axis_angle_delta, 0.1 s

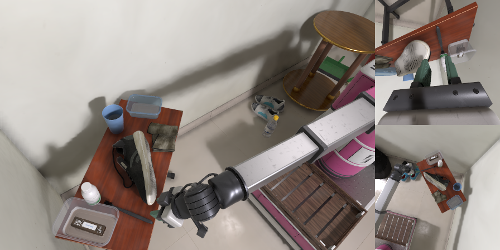R 1000 -225 745, 35 -47 -81, 85 53 6, 33. Camera 1124 -20 1472, -41 -45 -80, -80 60 7

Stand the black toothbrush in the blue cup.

position: 1.4 -0.7 -2.7; rotation: -0.50 0.83 0.27 3.8
